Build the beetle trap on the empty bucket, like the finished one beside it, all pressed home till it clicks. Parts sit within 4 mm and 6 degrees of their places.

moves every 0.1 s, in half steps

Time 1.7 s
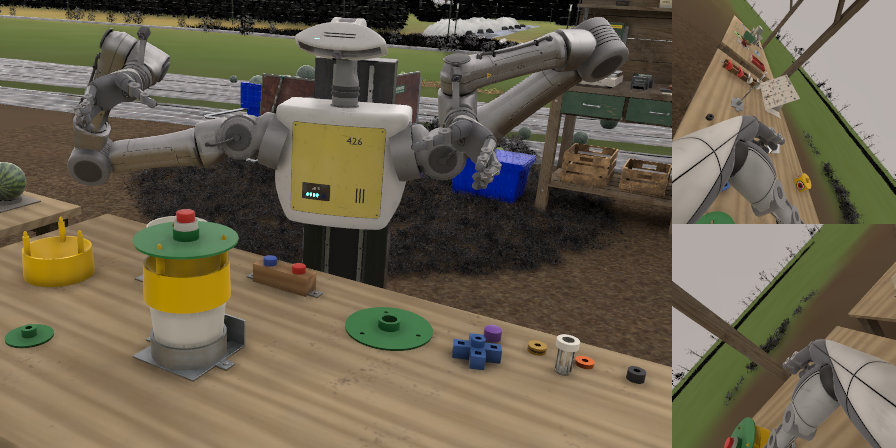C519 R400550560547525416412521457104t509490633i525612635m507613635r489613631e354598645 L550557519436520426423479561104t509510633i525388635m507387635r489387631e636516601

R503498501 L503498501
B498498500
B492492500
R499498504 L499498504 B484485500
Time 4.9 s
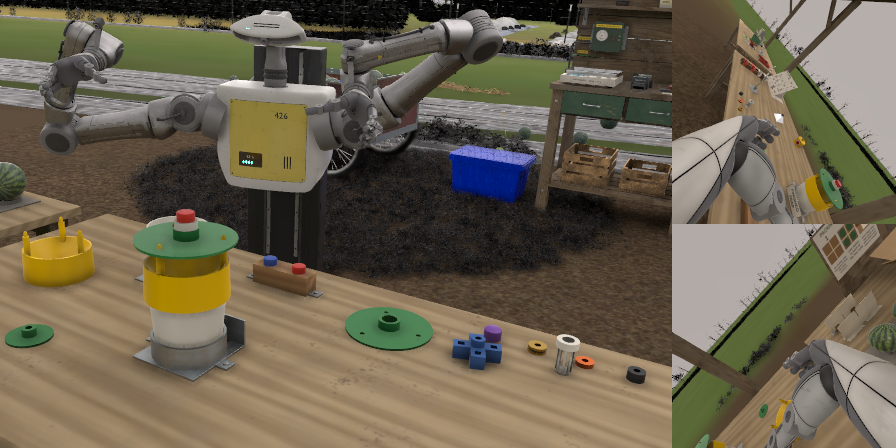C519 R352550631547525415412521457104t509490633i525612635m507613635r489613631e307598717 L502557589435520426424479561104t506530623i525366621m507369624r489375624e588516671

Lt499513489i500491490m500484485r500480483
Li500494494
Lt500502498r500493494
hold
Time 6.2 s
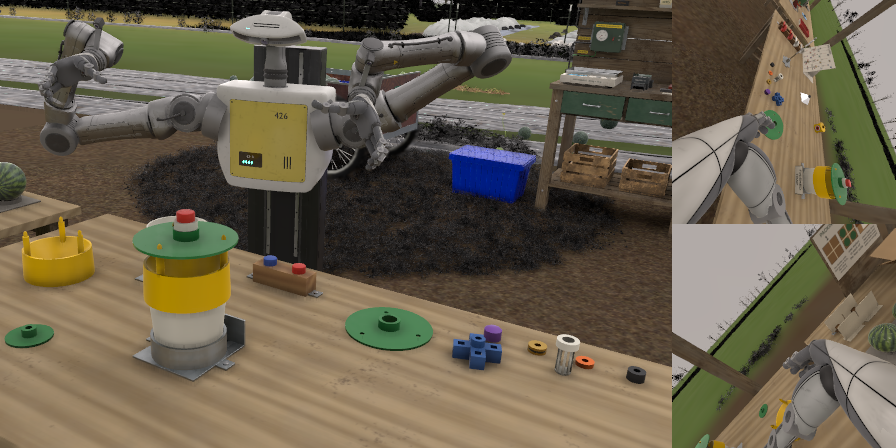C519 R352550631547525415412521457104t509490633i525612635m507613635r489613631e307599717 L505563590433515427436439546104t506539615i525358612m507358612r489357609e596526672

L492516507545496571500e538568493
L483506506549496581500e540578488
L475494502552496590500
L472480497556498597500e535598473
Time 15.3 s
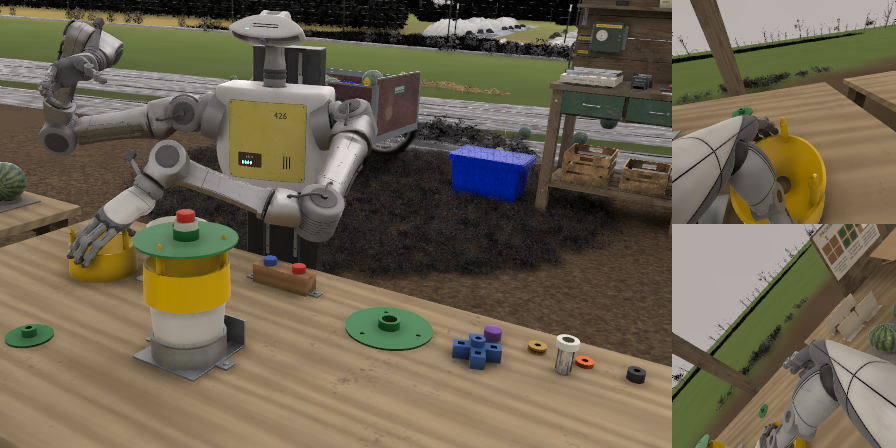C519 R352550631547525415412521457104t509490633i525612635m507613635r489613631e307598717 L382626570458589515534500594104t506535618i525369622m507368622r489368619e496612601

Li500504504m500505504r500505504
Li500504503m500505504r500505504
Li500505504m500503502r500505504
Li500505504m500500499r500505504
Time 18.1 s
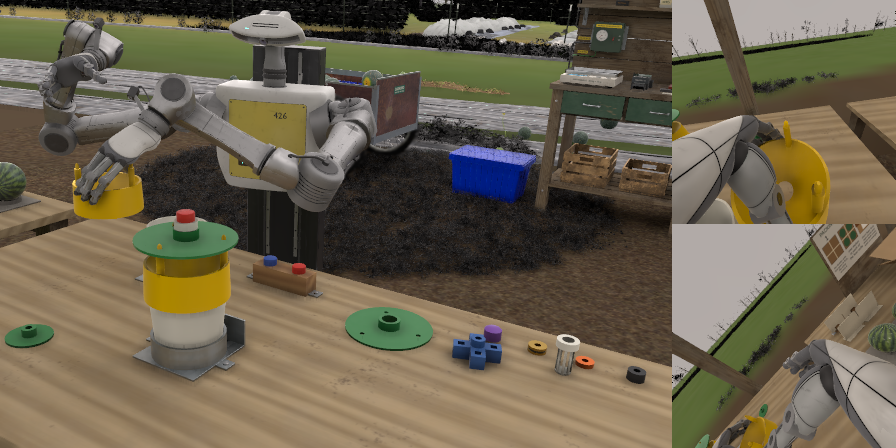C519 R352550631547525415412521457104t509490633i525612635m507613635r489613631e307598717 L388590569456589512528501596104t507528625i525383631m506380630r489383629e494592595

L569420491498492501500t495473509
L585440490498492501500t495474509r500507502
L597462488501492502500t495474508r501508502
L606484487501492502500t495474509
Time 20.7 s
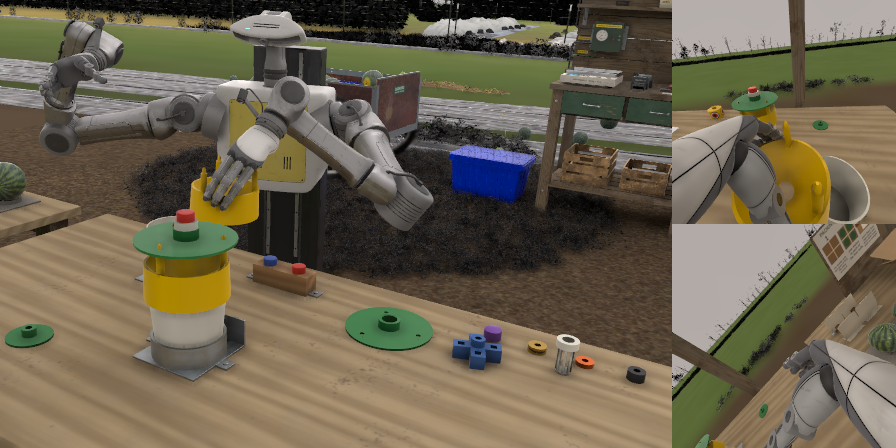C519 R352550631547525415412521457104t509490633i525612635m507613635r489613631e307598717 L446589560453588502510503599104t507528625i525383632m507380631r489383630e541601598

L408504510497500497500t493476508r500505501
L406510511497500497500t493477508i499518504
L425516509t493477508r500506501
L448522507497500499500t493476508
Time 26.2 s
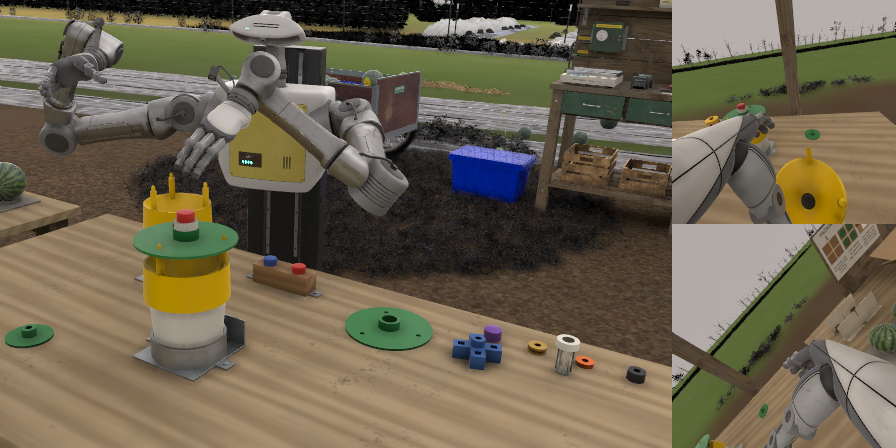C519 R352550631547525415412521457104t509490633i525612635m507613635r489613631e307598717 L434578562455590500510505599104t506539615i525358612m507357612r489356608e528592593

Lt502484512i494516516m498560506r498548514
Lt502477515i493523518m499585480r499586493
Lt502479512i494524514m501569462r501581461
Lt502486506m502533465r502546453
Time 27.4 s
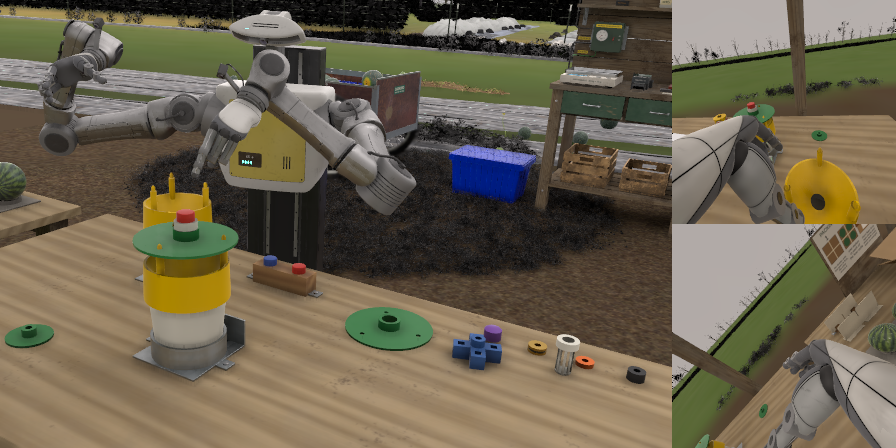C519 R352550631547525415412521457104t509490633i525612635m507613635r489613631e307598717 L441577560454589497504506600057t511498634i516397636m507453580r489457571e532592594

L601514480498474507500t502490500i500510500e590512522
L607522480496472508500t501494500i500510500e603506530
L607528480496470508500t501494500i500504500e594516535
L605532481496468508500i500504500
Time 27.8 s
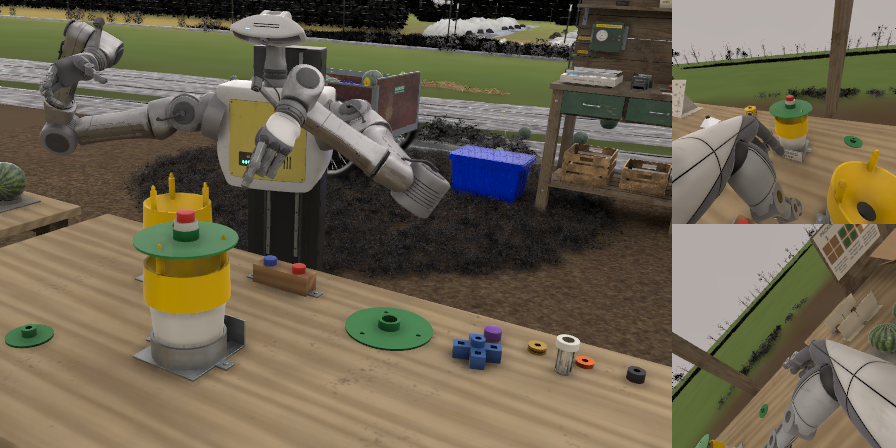C519 R352550631547525415412521457104t509490633i525612635m507613635r489613631e307599717 L463582555451586484482508598043t512489634i516407636m507453580r489457571e552595600

L603534480499466509500t500501500i500499500
L603536480499466509500t500493500i500509500m500500499r500500499
L604538482497466510500t500499500i500501500m500500501r501500500
L604540482496464508500t500501500m500500501r500500501
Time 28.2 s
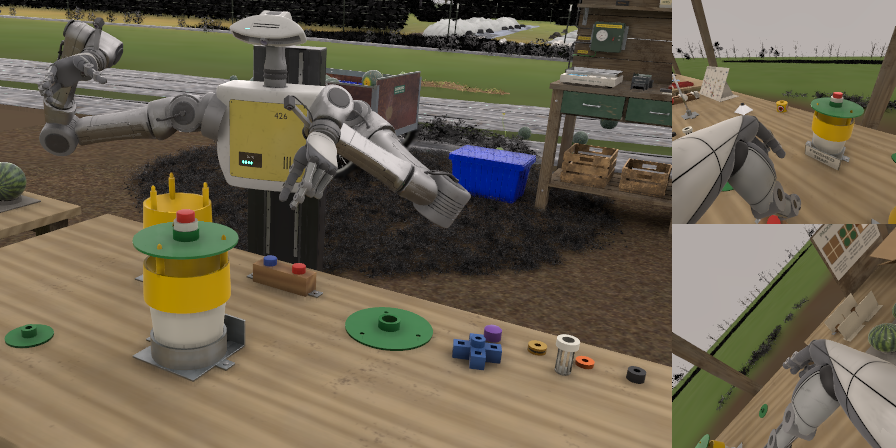C519 R352550631547525415412521457104t509490633i525612635m507613635r489613631e307599717 L485590550450582471459507591037t513486634i516411636m507453580r490457571e566603609

L601542480496464508500t500502500i500499500r500500501
L599542479496464508500e548532549
L599544479497464510500e545530550
L600544476497464510500e538530548
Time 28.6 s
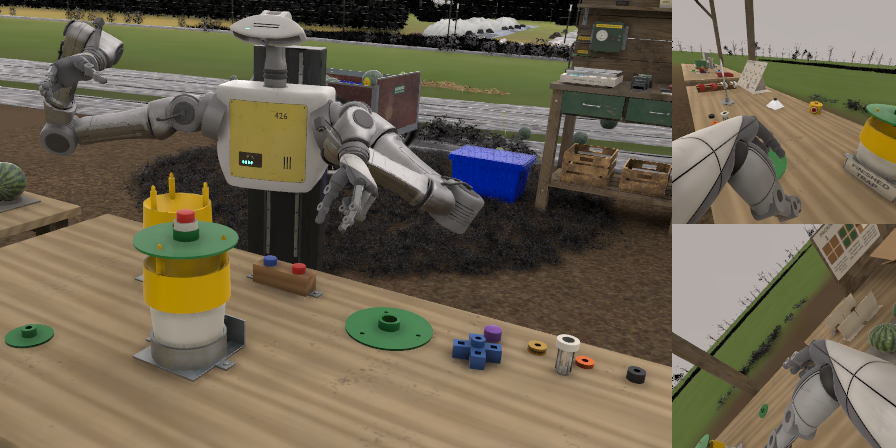C519 R352550631547525415412521457104t509490633i525612635m507613635r489613631e307599717 L505599545454578457436506577039t512487634i516411636m507453581r489457572e577610620

L598546477496464508500e533530546
L596546478496464508500e528528543
L595548476496466508500e523528543
L592550473496470508500e521528542
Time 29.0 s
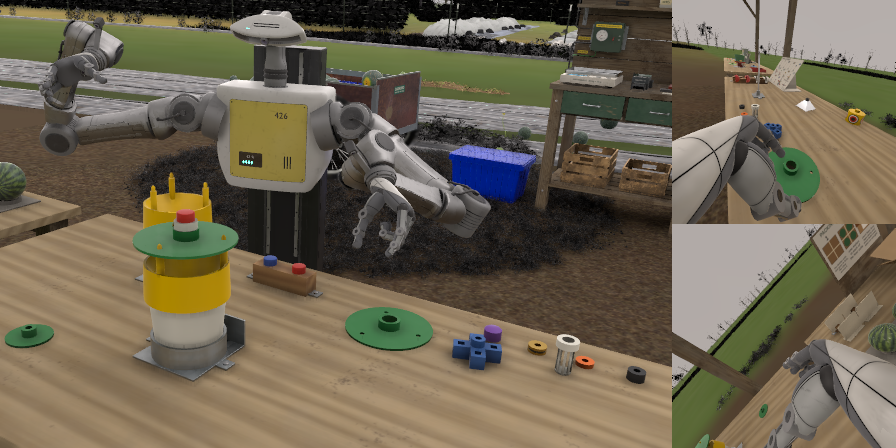C519 R352550631547525415412521457104t509490633i525612635m507613635r489613631e307599717 L526608539462574444419503559039t512487634i516411636m507453581r489457572e583616630

L583552472498472507500
L571550472498476505500e495538523
L551544476497482503500
L527536480499488503500
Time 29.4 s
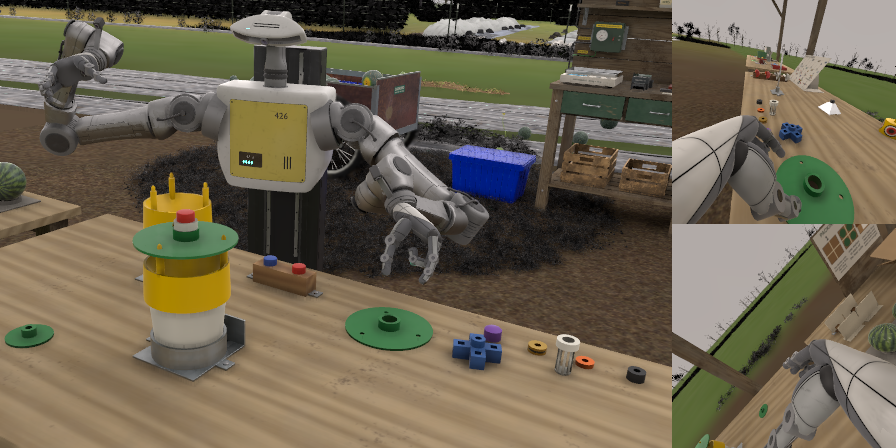C519 R352550631547525415412521457104t509490633i525612635m507613635r489613631e307599717 L539618533468572438412500547039t512487634i516411636m507453581r489457572e584623636

L511522488498492501500
L502508493
hold
hold
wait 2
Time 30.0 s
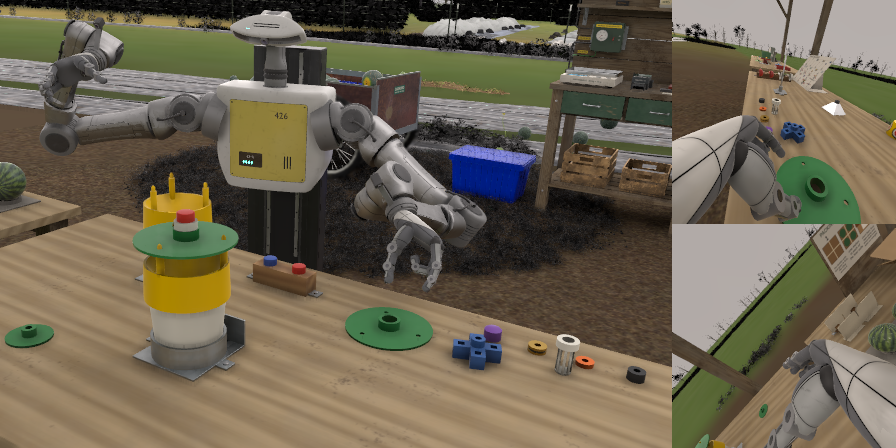C519 R352550631547525415412521457104t509490633i525612635m507613635r489613631e307599717 L540620532469571437410500544039t512487634i516411636m507453581r489457572e583624636

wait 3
L499498503
hold
L501498502
hold
L500498500i500501500
L494504489t501497500i500504500
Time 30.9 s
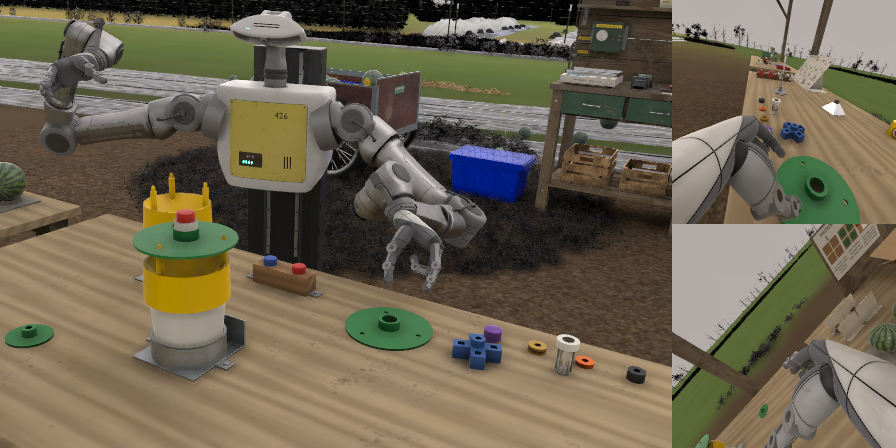C519 R352550631547525415412521457104t509490633i525612635m507613635r489613631e307599717 L540620532469571437410500544039t512487634i516411636m507453581r489457572e583624636

L486514477
L478528459i500504500
L469538447t500498500
L472540450t500498500e462510471
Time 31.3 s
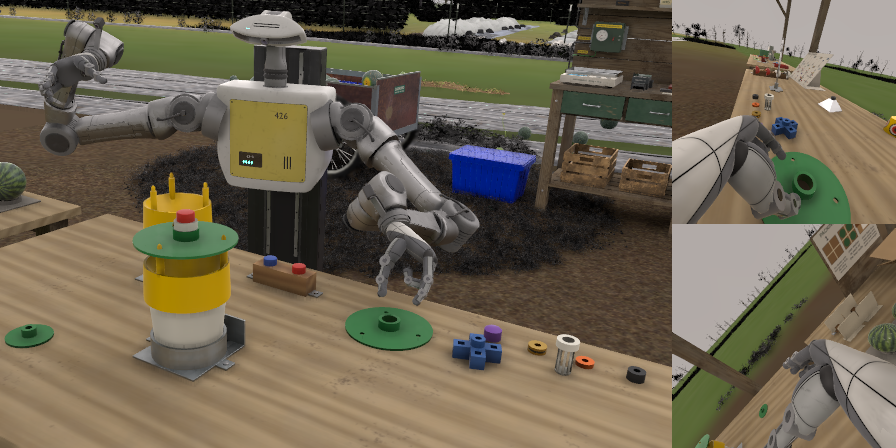C519 R352550631547525415412521457104t509490633i525612635m507613635r489613631e307599717 L535626524469571437410500545033t513484634i516416636m507453581r489457572e577627631

L478536461t500501500i500502499
L487528475t500496500i500507499m500500498r500500498
L492520484t500500501i500499500m500500499r500500499
L496510493t500499500i500498500
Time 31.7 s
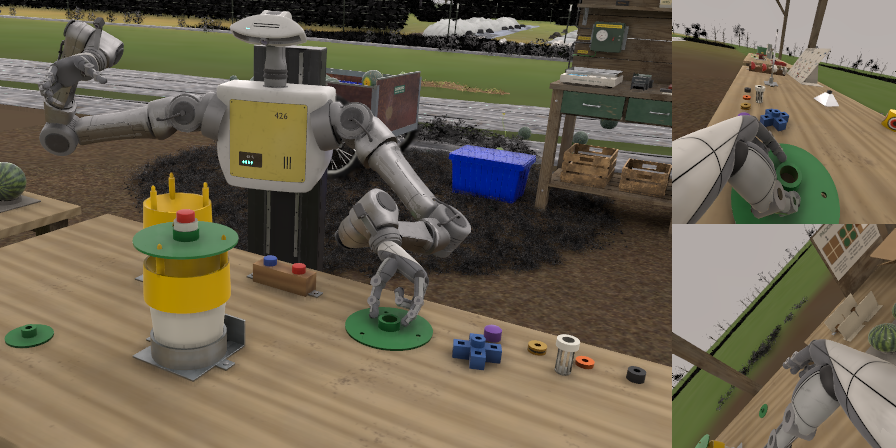C519 R352550631547525415412521457104t509490633i525612635m507613635r489613631e307599717 L532632517469572437410500544029t513482634i516420635m507453579r489457571e572628628

Lm500500501r500500501
Li500499500
L503498501
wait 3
Lt501497500i500503500
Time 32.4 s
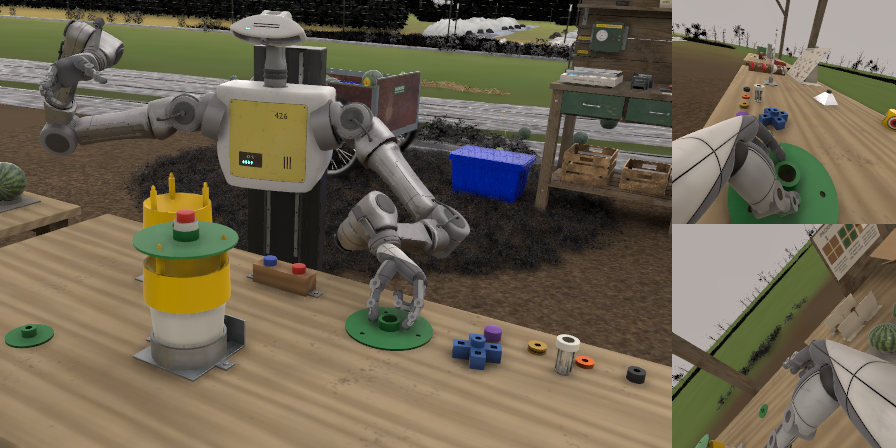C519 R352550631547525415412521457104t509490633i525612635m507613635r489613631e307599717 L531633517469571437410500544031t513482634i516417635m507453580r489457571e572629628

Lt501495500i500505500
hold
Lt501496500i500505500
Lt501497500i500504500
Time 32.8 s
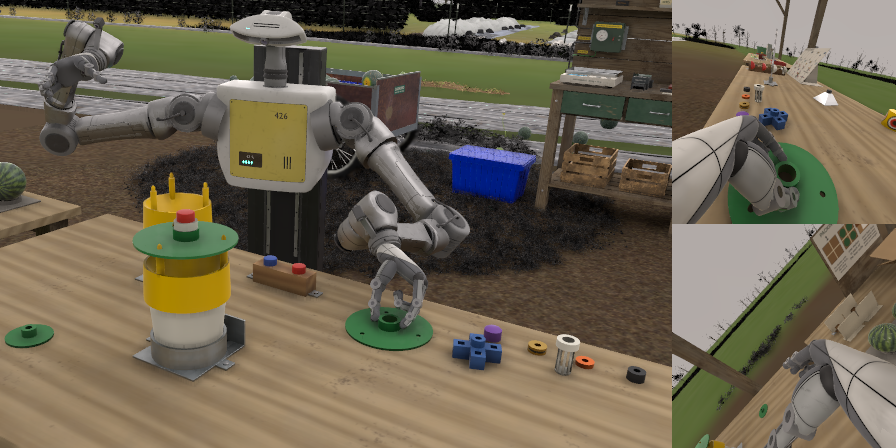C519 R352550631547525415412521457104t509490633i525612635m507613635r489613631e307599717 L531633517469571437410500544023t514477634i516422635m507453580r489457571e572629628

Lt501497500i500504500
Lt500496499i500504499
Lt501486497i502515497m500500497r500500497
Lt502476494i503524493
Lt502473492i503527491m500500496r500500497
L501492502t502471492i503527491m500500497r500500497
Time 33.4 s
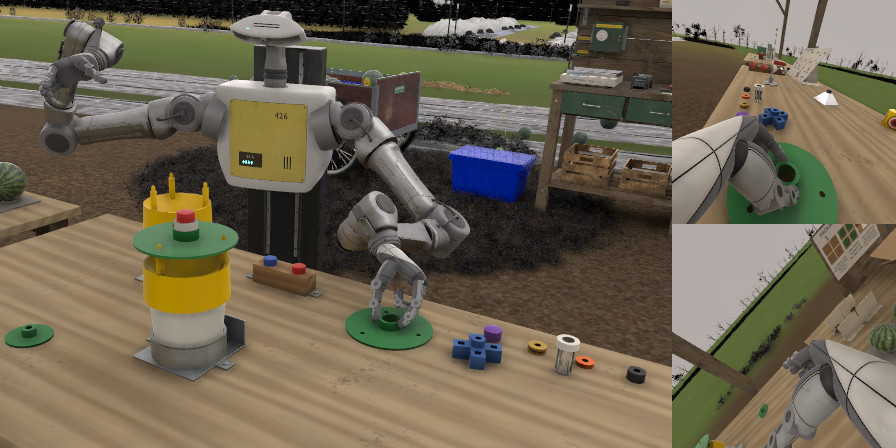C519 R352550631547525415412521457104t509490633i525612635m507613635r489613631e307599717 L531633517469571437410500544020t514475634i516425635m507453577r489457568e572629628

L501482502t502475493i504524493m500500497r500500497
L501468502t501483496i503515496m500500497r500500497
L501456502t501487497i502512497m500500497r500499497
L501456502t501487497m500500497r500499497
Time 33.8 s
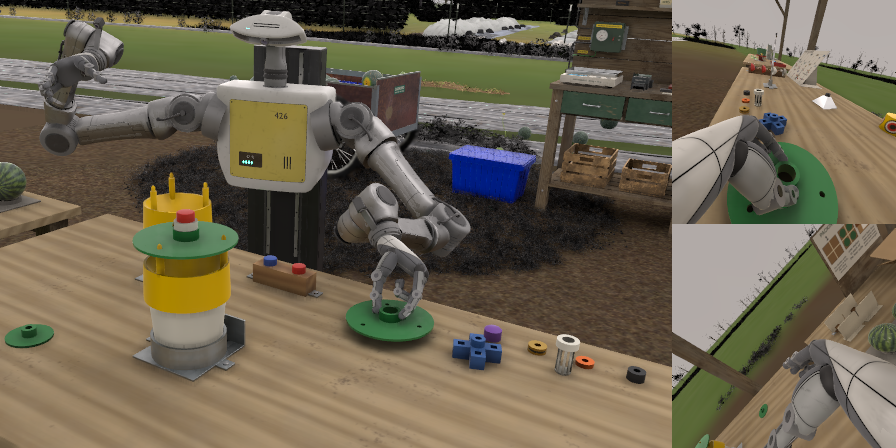C519 R352550631547525415412521457104t509490633i525612635m507613635r489613631e307599717 L531627517469571437410501544020t514475634i517425635m507453573r489456565e572627626

L501466502t501487497m500500497r500499497e502482487
L503480501t501486497i502514497m500500497
Lt501483496i502517496m500499497r500499498
Lt501480495i502520495
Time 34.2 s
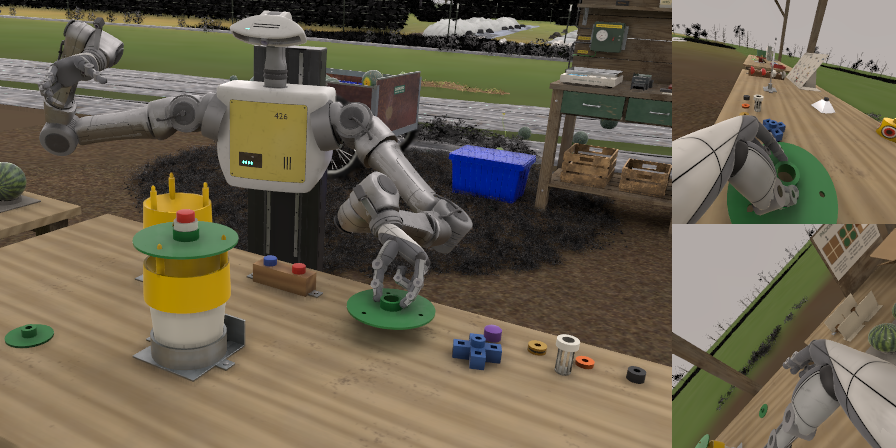C519 R352550631547525415412521457104t509490633i525612635m507613635r489613631e307599717 L531623517469571437410500544020t514475634i517425635m507452569r489455561e572624624

L501498502t501477494i502522493r500498499
Lt502474493i503525492
L497488503501504502500t502472492i504527491
L493472504501510502500t502472491
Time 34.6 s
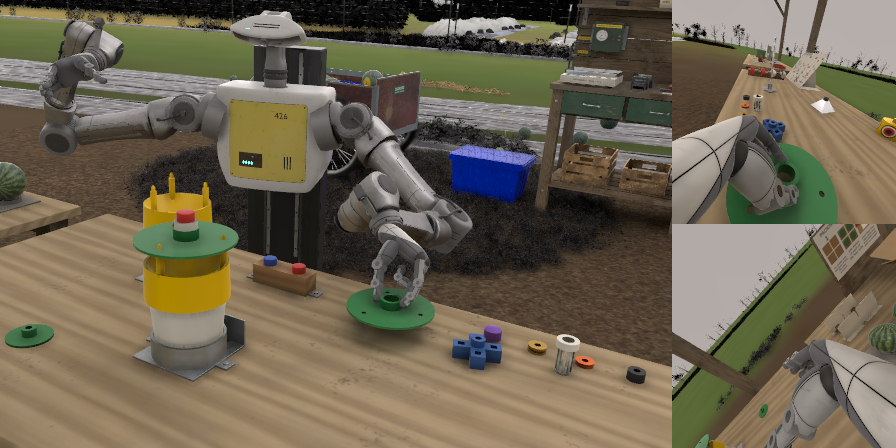C519 R352550631547525415412521457104t509490633i525612635m507613635r489613631e307599717 L531622517468571438411500545020t514475634i516425635m507452568r489453560e572624624

L484452508500520500500t502472491
L470438512500528500500t502472491
L459432516500534500500t502472492e516462490
L455434517500536500500t502472492e516460490
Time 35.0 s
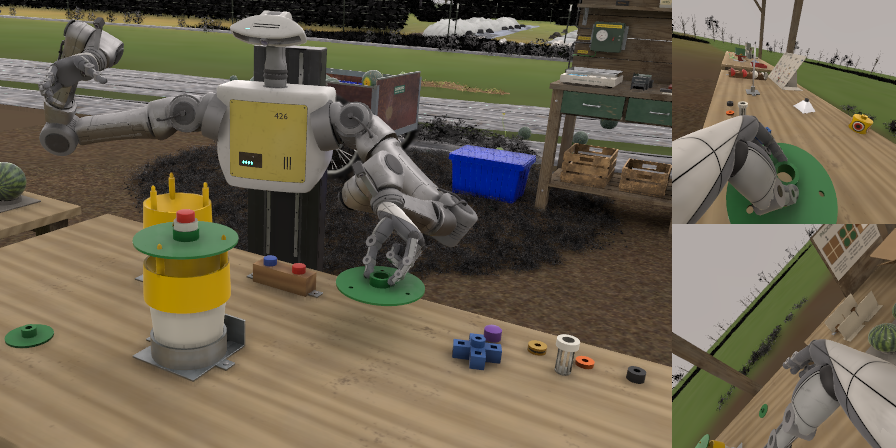C519 R352550631547525415412521457104t509490633i525612635m507613635r489613631e307599717 L525611519458572444420500561020t514474634i516425635m507452568r489453560e575618623

L451438517500538500500t502472492e514464491
L451444517500538500500t502472491
L451448517500538500500t502472491
L453452516501538502500t502472491
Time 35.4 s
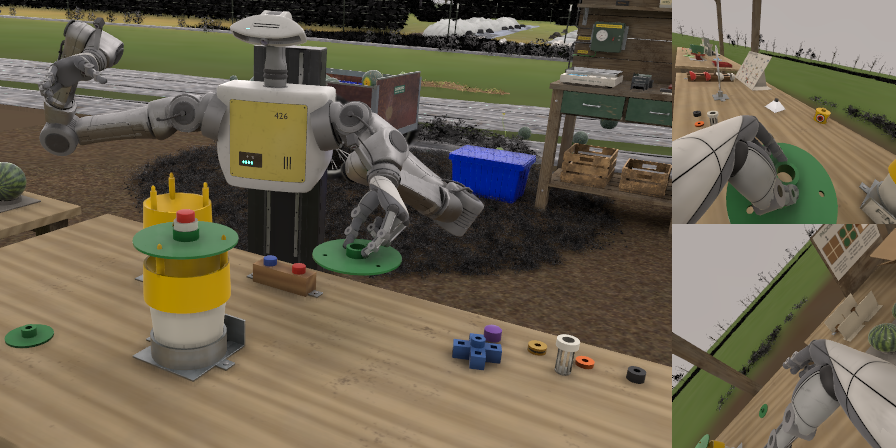C519 R352550631547525415412521457104t509490633i525612635m507613635r489613631e307599717 L514599523445572458439500580020t514475634i516425635m507452568r489453560e577611621

L453454516499540503500t501472492
L451456517499540503500t501472492
L451458517500538500500t501472492
L451460517500538500500t501472491
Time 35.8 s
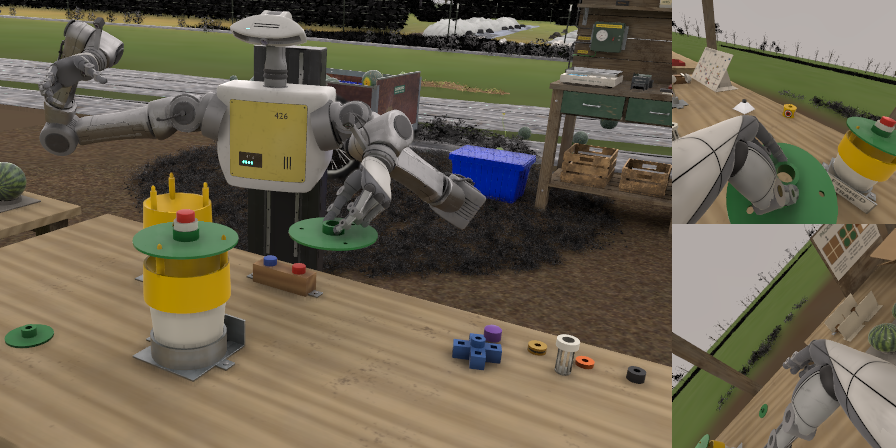C519 R352550631547525415412521457104t509490633i525612635m507613635r489613631e307599717 L503591527435572475464500593020t514475634i516425635m507452568r489453560e577606618

L448462516501538502500t501472491
L446464516501538502500t501472491
L444466517500538500500t501472491
L445466519498538501500t501472492
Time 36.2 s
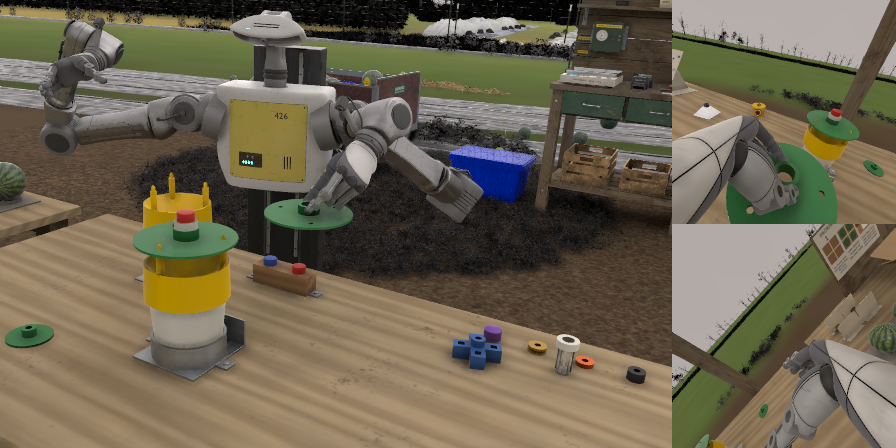C519 R352550631547525415412521457104t509490633i525612635m507613635r489613631e307599717 L491583530430572493490500600020t514474634i516425635m507452568r489453560e573600613

L443468519501536502500t501472492
L439470519501536502500t501472492
L437472519500538500500t501472491i505527491
L435474520500538500500t501472491
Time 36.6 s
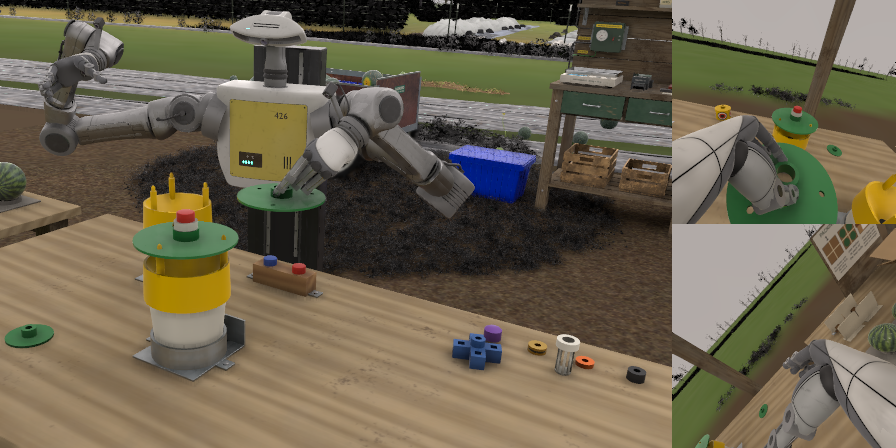C519 R352550631547525415412521457104t509490633i525612635m507613635r489613631e307599717 L478578535431571513518500598020t514475634i517425635m507452568r489453560e566596607

L431476521500538500500t501472491
L426480523498536501500t500472492
L426484525498534501500t501473492
L430490524501530502500t501473492
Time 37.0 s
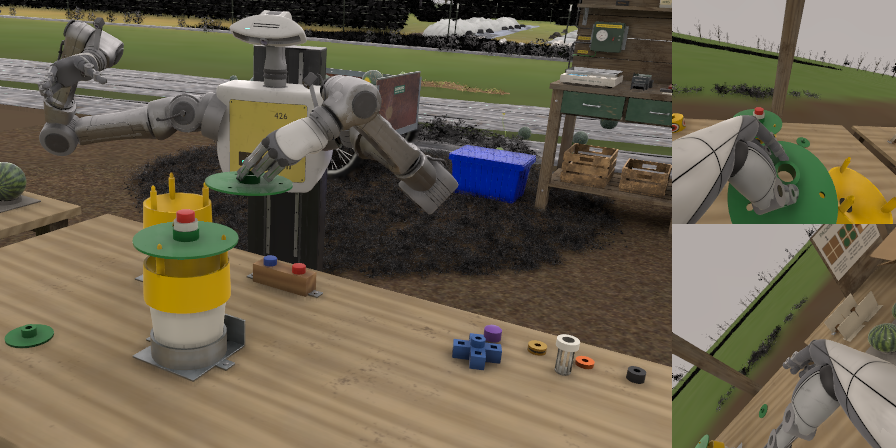C519 R352550631547525415412521457104t509490633i525612635m507613635r489613631e307599717 L463574540437572530543500590019t515474634i519425635m507452568r489453560e555592600

L443496519501524502500t501473492
L458500514500518500500t501473492
L476502510500510500500t501472492
Lt500480495i500520494
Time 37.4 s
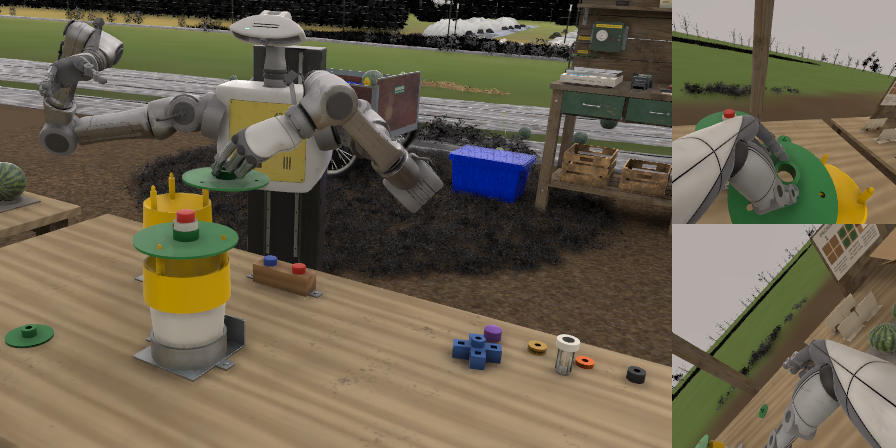C519 R352550631547525415412521457104t509490633i525612635m507613635r489613631e307599717 L453574543442571539555500583019t515474634i519425635m507452568r489453560e547591597

Lt499488497i499512497
L503498501t499488497
Lt500487497
Lt500487497
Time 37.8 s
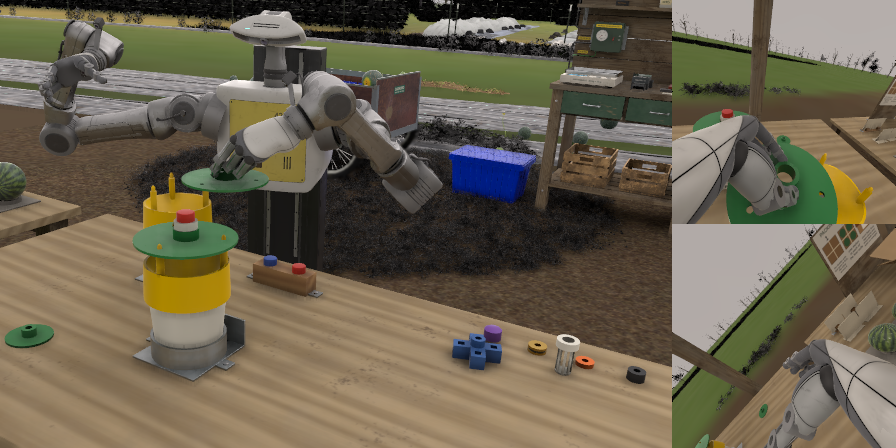C519 R352550631547525415412521457104t509490633i525612635m507613635r489613631e307599717 L453574544441571539555500583021t514475634i516425635m507452568r489453560e547591597

Lt500487497
Lt500487497
Lt500487497
Lt500487497
Lt500487497
L505498502t500487498
Lt500487498
Lt500487497
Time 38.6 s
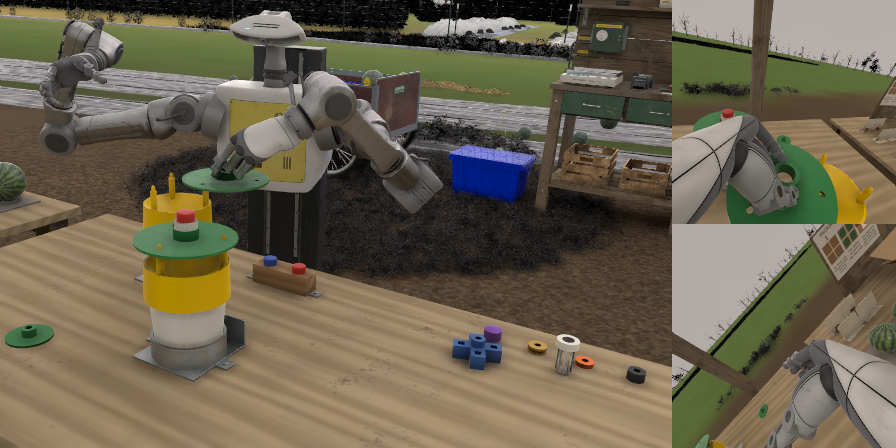C519 R352550631547525415412521457104t509490633i525612635m507613635r489613631e307599717 L453574544441571539555500584021t514476634i516425635m507452568r489453560e547591597

Lt500486497
Lt499486497
L501498504t499487497
L491496510t499487497
L475496519t499487497
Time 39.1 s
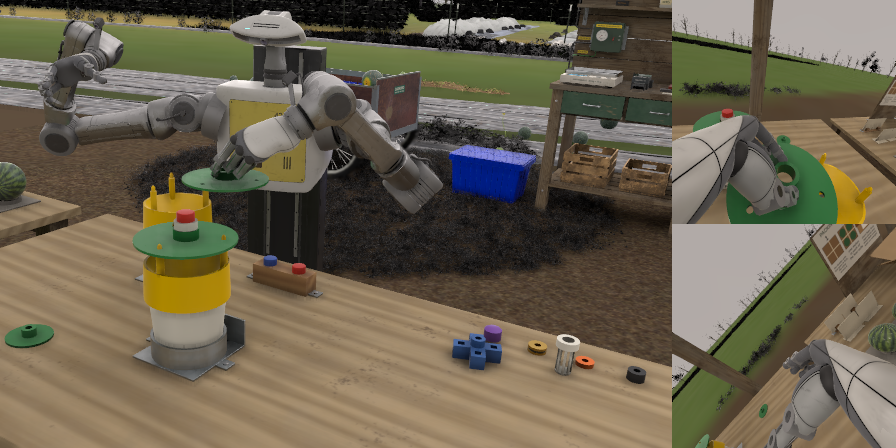C519 R352550631547525415412521457104t509490633i525612635m507613635r489613631e307599717 L452574544441571539555500584021t514476634i516425635m507452568r489453560e547591597

L451496536500502500500t499487497
L434496548t499487497
L423498554t499487497
L422502556t499484496i502515496
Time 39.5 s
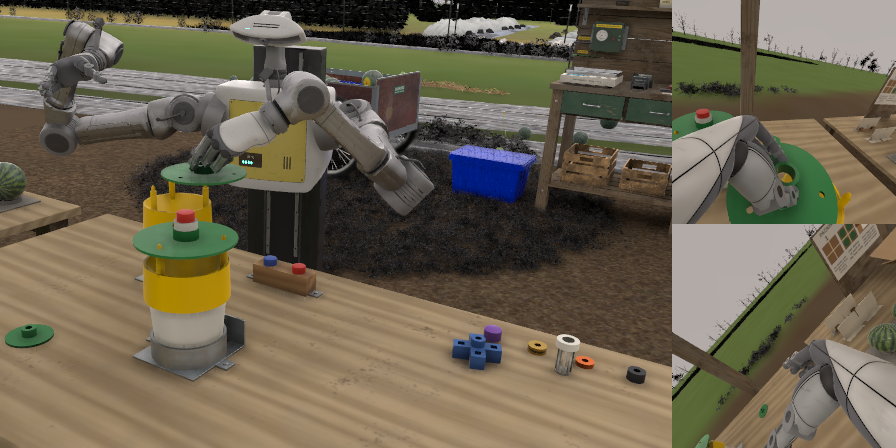C519 R352550631547525415412521457104t509490633i525612635m507613635r489613631e307599717 L439574553442571539556500583021t514476634i516425635m507452568r489453560e541592596

L431506551t500481495i503518495
L444512540t500478494i503521494
L465518527t500475493i503523493
L484522514501502502500t499484496i502516496
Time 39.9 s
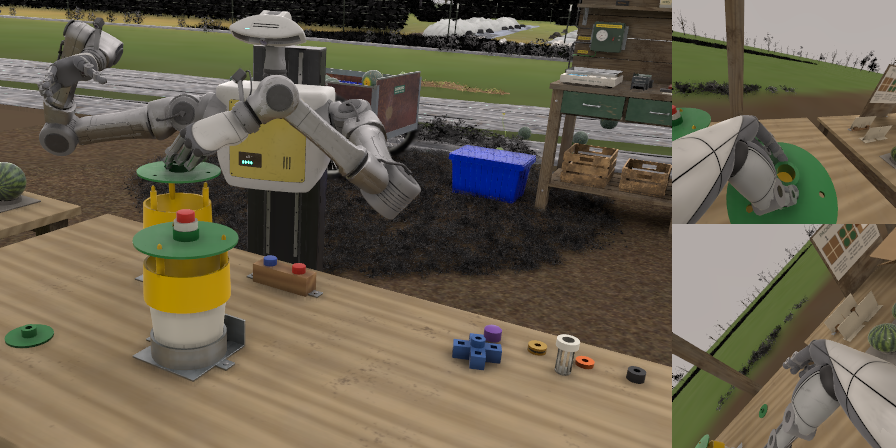C519 R352550631547525415412521457104t509490633i525612635m507613635r489613631e307598717 L427576561442571539556500583020t514475634i517425635m507452568r489453560e535595595

L496522506t499488498i502512498
L501520504t499487497
L503518503t499487497
L503516501t499487498
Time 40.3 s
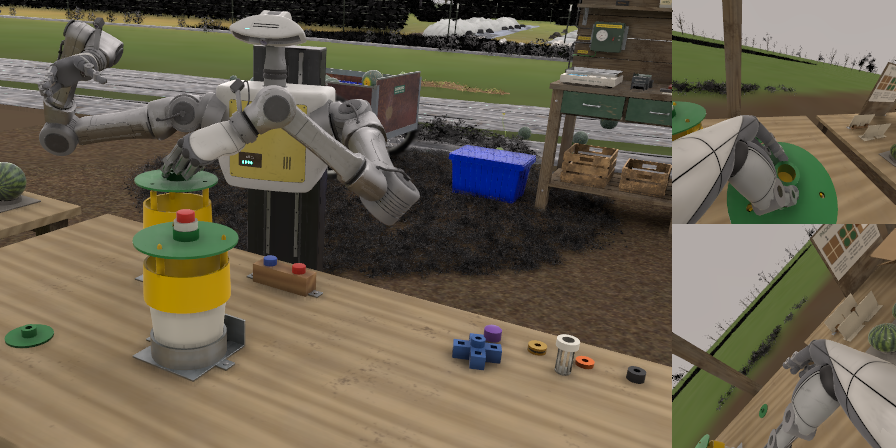C519 R352550631547525415412521457104t509490633i525612635m507613635r489613631e307598717 L426581562442571540556500583021t514475634i518425636m507452568r489453560e535598596

L503510501t499487498
Lt499487498
Lt499487497
Lt499487497
L503500501t499487497
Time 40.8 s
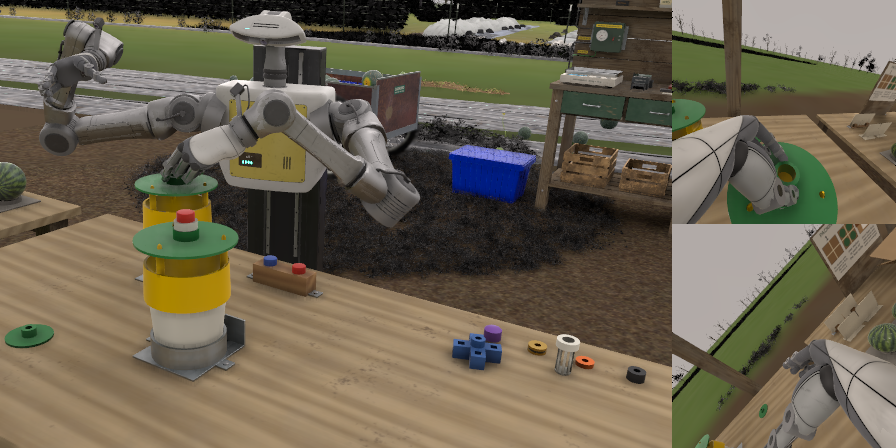C519 R352550631547525415412521457104t509490633i525612635m507613635r489613631e307598717 L426583562442571540556500583021t514475634i518425636m507452568r489453560e535599596

L503508501t499487497
L503518501t499487497
L503526501t499486497i500514496
L503534501t500484496i501518495
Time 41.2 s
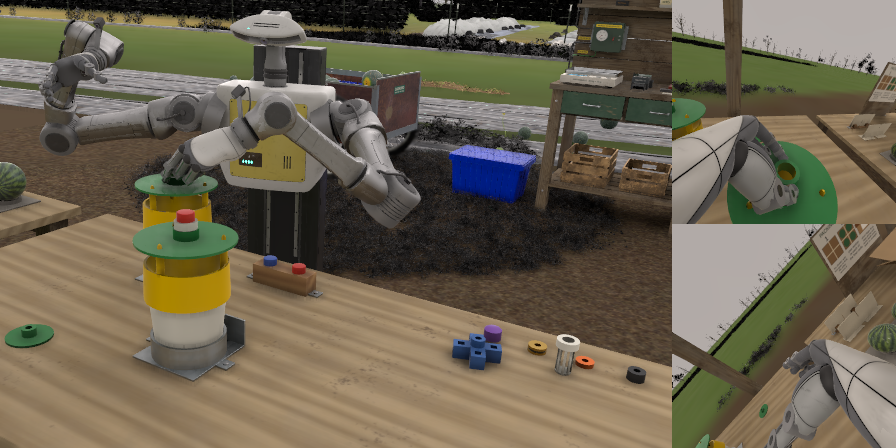C519 R352550632547525415412521457104t509490633i525612635m507613635r489613631e307598717 L426583562441570540556501583020t515473633i518424636m507452568r489453560e535600596

L502542499t501481495i501521494
L501546497t501479495i502524493
L499548496t502477494i503527492
Lt502475493i503530490
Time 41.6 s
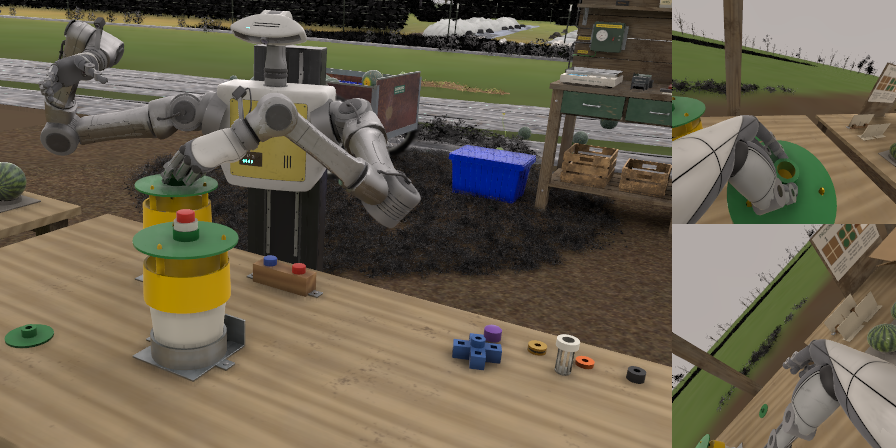C519 R352550632547525415412521457104t509490633i525612635m507613635r489613631e307599717 L426584562441570540556500583019t515472633i518423636m507452568r489453560e535601596

Lt502475493
L499546496t502475493
L499544496t502475493
L499534496t502475493
L499520498t501481495i501523494
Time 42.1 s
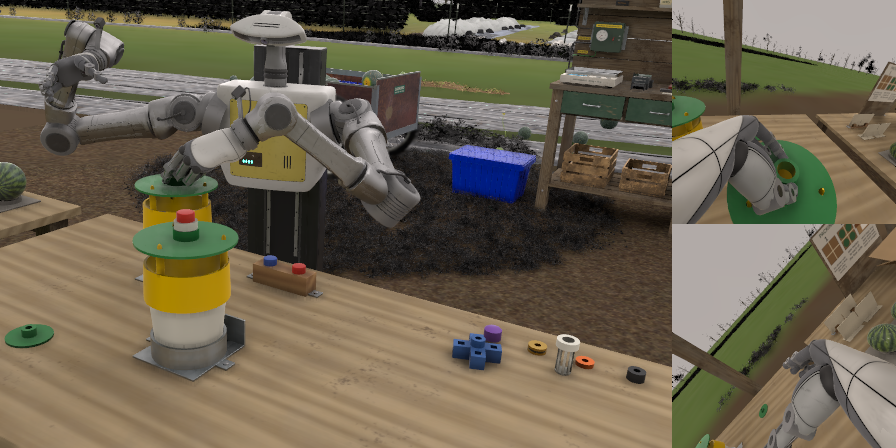C519 R352550632547525415412521457104t509490633i525612635m507613635r489613631e307599717 L426584562441570541556499583019t515472633i518423635m507452568r489453560e535600596

L499510498t500493499i500508499
L502500499t500499500i500499500
L503500501t500499499i500498500
L503500501t500499499i500498500
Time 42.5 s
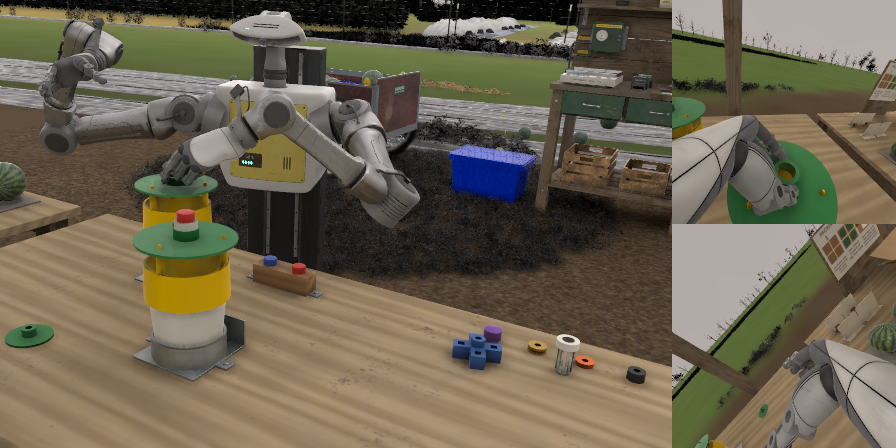C519 R352550631547525415412521457104t509490633i525612635m507613635r489613631e307598717 L426583562442571540556499583021t515475633i518422635m507452568r489453560e535600596

Lt500500499i500499500
Lt500502500i501497500
Lt499503500i500496500
Lt499503500i500497500
